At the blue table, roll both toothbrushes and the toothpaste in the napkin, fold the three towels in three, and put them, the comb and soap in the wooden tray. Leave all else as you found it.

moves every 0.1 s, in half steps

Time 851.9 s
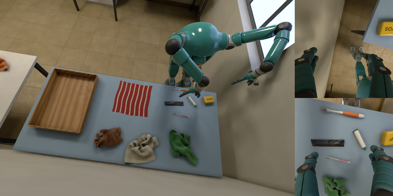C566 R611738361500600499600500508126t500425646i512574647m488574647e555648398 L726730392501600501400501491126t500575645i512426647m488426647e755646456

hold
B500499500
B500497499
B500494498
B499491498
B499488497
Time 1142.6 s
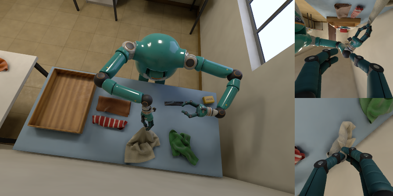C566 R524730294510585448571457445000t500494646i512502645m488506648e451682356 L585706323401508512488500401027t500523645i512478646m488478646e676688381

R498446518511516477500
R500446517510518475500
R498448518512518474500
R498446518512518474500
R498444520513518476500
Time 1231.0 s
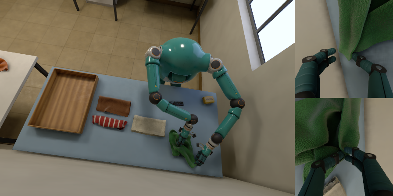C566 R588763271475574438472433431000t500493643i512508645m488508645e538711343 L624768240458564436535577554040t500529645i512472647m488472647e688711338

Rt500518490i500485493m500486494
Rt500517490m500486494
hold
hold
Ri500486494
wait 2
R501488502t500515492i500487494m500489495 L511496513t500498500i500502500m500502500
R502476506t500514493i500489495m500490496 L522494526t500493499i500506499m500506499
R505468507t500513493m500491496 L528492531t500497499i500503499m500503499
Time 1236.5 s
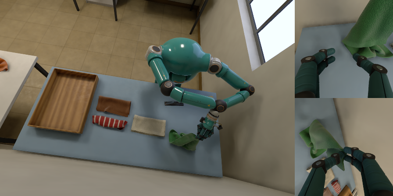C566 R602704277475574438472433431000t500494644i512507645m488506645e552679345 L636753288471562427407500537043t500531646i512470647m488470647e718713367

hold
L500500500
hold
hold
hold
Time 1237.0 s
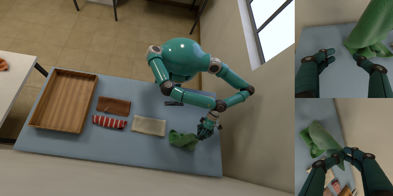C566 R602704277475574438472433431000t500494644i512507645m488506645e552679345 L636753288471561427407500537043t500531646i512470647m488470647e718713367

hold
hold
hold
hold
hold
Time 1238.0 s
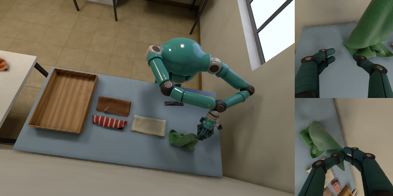C566 R601704277475574438472433431000t500494644i512507645m488506645e552679345 L636753288471562427407500537043t500531646i512470647m488470647e718713367

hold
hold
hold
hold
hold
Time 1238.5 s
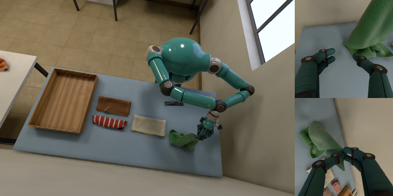C566 R602704277475574438472433431000t500494644i512507645m488506645e552679345 L636753288471562427407500537043t500531646i512470647m488470647e718713367

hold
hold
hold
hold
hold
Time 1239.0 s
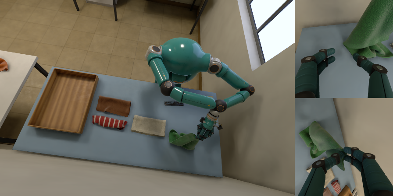C566 R602704277475574438472433431000t500494644i512507645m488506645e552679345 L636753288471562427407500537043t500531646i512470647m488470647e718713367

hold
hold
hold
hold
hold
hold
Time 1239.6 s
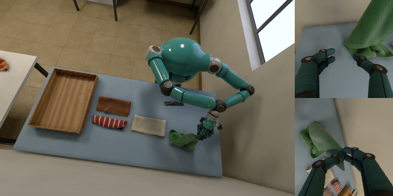C566 R602704277475574438472433431000t500494644i512507645m488506645e552679345 L636753288471562427407500537043t500531646i512470647m488470647e718713367

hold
R498482501498504494500 L501494504500502500500
R494462502497510486500 L503486508498504501500
R493450505497512484500e496468506 L504480511498506501500
R493448505497512486500 L504478511498506501500
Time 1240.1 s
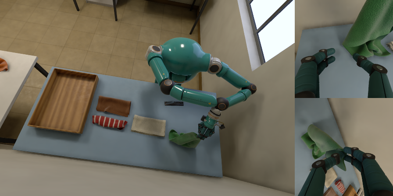C566 R601696277477575438461435435000t500494644i512507645m488506645e551675346 L636749290468561427409500540043t500531646i512470647m488470647e719710369

R493442505495512487500 L506476511499506503500
R492442503497512484500 L507478513499506503500
R492440503497512484500 L507476513498504501500
R493444505495514487500 L505476513498504501500
R493452505495512487500 L504476511498506501500
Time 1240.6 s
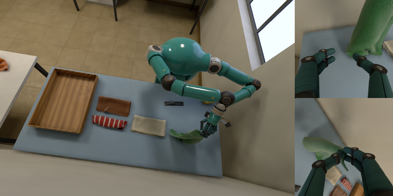C566 R599680278480576438445439443000t500494644i512507645m488506645e551667349 L638743293464559428411500545043t500531646i512470647m488470647e722702373

R495458504497512484500 L503476509498506501500
R492464503496514482500 L501478510498504501500e507466513
R495470504495516480500 L500478511498504501500
R492472503495518479500 L498478511499504503500
R493470505493520479500 L495476510499504503500
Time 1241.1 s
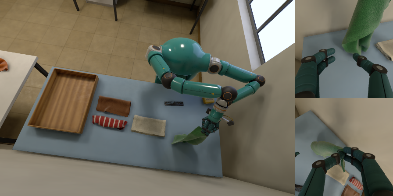C566 R597671279485577438427449455000t500494644i512507645m488506645e550663350 L638736296460557428413500548043t500531646i512470647m488470647e724694376

R493474505495518479500 L495478510498504501500
R492476503495518479500 L493476511498506501500
R492478503495518479500 L493476511
R495478504495518479500 L491476510500504500500
R493478505495518479500e486490503 L491476510498504501500
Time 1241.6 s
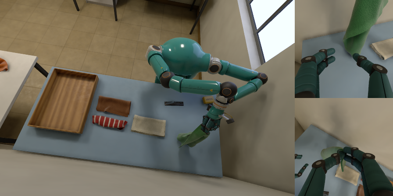C566 R595664280490576436411464471000t500494643i512507645m488506645e548661350 L635729299457556429415500552043t500531646i512470647m488470647e724689378

R493478505495518479500 L491478512498504501500
R493480505495518479500 L489478512498504501500
R495482504494518477500 L489476510498506501500
R494484502494518477500 L488478508
R492484503495518479500 L488480508499504503500
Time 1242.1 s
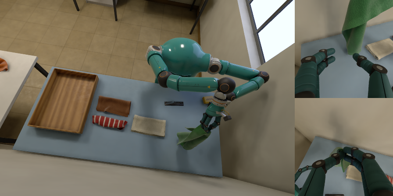C566 R593659281495574433402484489000t500494643i512506645m488506645e545660350 L632723301454555430417500555043t500531646i512470647m488470647e724685379

R494486502495518479500 L491482510499504503500
R497486503495518479500 L493484509498504501500
R497488503495518479500 L492484507498504501500
R495488504495516479500 L491486505500504500500
R494490502495516479500 L493488505500504500500
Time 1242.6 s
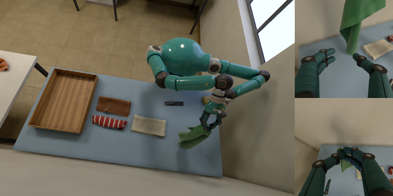C566 R592656282499572430400505506000t500494643i512506645m488506645e542661349 L629719303450554432419500559043t500531646i512470647m488470647e724683380

R496492501495516480500 L495490504498504501500
R498494501498512488500 L499494503
hold
hold
hold
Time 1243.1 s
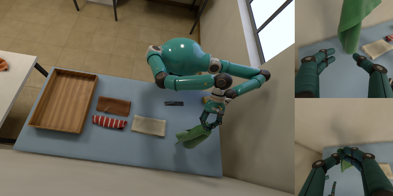C566 R592655282500571429402512513000t500494643i512506645m488506645e541661349 L629718304449553432420500560043t500531646i512470647m488470647e724682380

hold
hold
hold
hold
hold
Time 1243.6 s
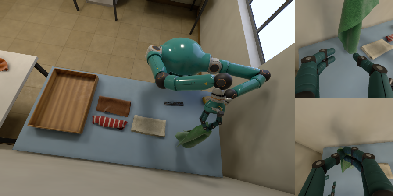C566 R592655282500571429402512513000t500494643i512506645m488506645e541661349 L629718304449553432420500560043t500531646i512470647m488470647e724682380

hold
hold
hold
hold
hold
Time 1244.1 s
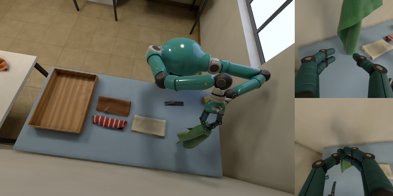C566 R592655282500571429402512513000t500494643i512506645m488506645e541661349 L629718304449553432420500560043t500531646i512470647m488470647e724682380

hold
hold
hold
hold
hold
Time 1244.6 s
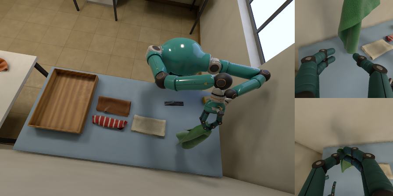C566 R592655282500571429402512513000t500494643i512506645m488506645e541661349 L629718304449553432420500560043t500531646i512470647m488470647e724682380

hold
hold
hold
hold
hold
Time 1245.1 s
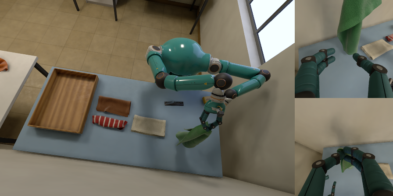C566 R592655282500571429402512513000t500494643i512506645m488506645e541661349 L629718304449553432420500560043t500531646i512470647m488470647e724682380

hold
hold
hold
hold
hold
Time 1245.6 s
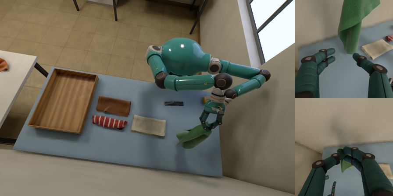C566 R592655282500571429402512513000t500494643i512506645m488506645e541661349 L629718304449553432420500560043t500531646i512470647m488470647e724682380

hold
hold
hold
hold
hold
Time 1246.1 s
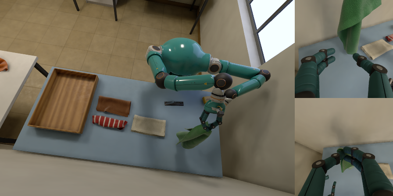C566 R592655282500571429402512513000t500494643i512506645m488506645e541661349 L629718304449553432420500560043t500531646i512470647m488470647e724682380

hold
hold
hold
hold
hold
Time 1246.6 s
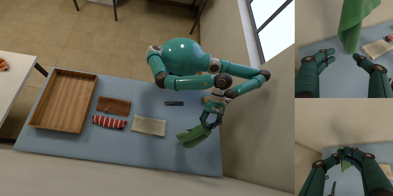C566 R592655282500571429402512513000t500494643i512506645m488506645e541661349 L629718304449553432420500560043t500531646i512470647m488470647e724682380

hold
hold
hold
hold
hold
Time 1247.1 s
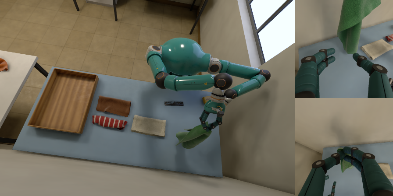C566 R592655282500571429402512513000t500494643i512506645m488506645e541661349 L629718304449553432420500560043t500531646i512470647m488470647e724682380

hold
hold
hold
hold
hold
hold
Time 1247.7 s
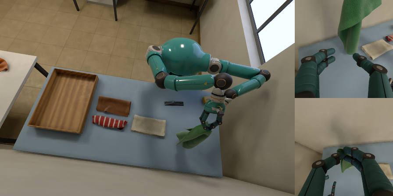C566 R592655282500571429402512513000t500494643i512506645m488506645e541661349 L629718304449553432420500560043t500531646i512470647m488470647e724682380

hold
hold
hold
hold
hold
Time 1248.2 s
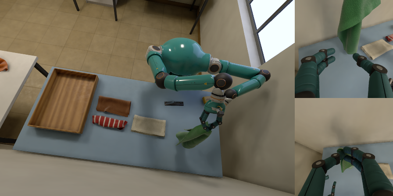C566 R592655282500571429402512513000t500494643i512506645m488506645e541661349 L629718304449553432420500560043t500531646i512470647m488470647e724682380

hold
L486498507504508511500t500501500i500498500m500498500
L473496514508514523500t500507500i500493500m500493500
L465494516509514526500m500493500
L460494520511514526500
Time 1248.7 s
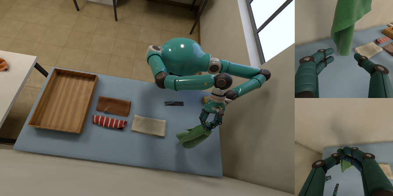C566 R592655282500571429402512513000t500494643i512506645m488506645e541661349 L624717306437548439426487566053t500536646i512466647m488466647e724682381

L455496522511514524500
L453496523509514525500
L451496524509514526500e493536475
L451494524509514526500
L452492521509516526500
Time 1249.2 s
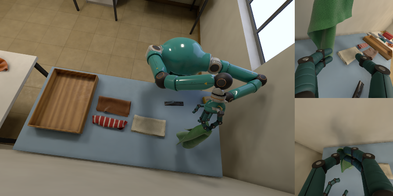C566 R592654282500571429402512513000t500494643i512506645m488506645e541661349 L610715313420535452441465572057t500538646i512464647m488463647e723692375

L456494520511516526500
L459490517509514525500
L464492513509514525500
L469488509510510528500
L473482507510506528500
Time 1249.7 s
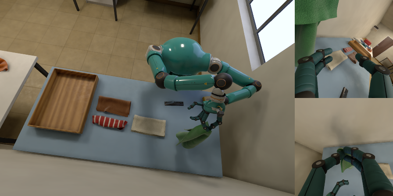C566 R592655282500571429402512513000t500494643i512506645m488506645e541661349 L599712317408517465462446575057t500538646i512464647m488463647e720702369

L474480509512506528500
L473476507513506530500
L475472507511506530500
L477472506510506528500e481556483
L479472505510506528500e478556485
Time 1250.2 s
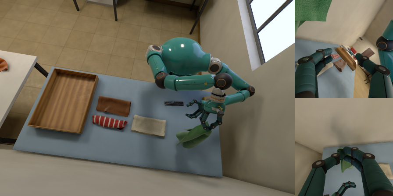C566 R592655282500571429402512513000t500494643i512506645m488506645e541661349 L591705319404494471483430570057t500538646i512464647m488463647e716714364

L480474505511506530500e466594493
L484476503511506530500e451626507
L489486504512504528500e448620514
L494492502506502517500e465570510
R500500500 Le487524505
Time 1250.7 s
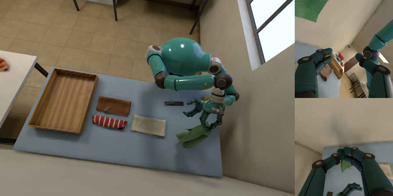C566 R592655282500571429402512513000t500494643i512506645m488506645e541661349 L588699320407474473503423563057t500538646i512464647m488463647e705740365

L500500500
hold
hold
hold
hold
Le509480495
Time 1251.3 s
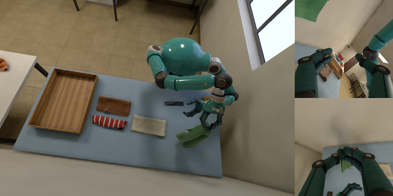C566 R592655282500571429402512513000t500494643i512506645m488506645e541661349 L588699320407473474504423564057t500538646i512464647m488463647e705740365

Le514470491
hold
Le507484495
hold
hold
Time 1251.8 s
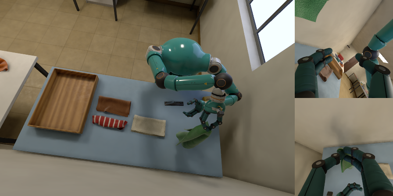C566 R592655282500571429402512513000t500494643i512506645m488506645e541661349 L588699320407473474504423564057t500538646i512464647m488463647e708734363

hold
Le504488499
hold
hold
hold
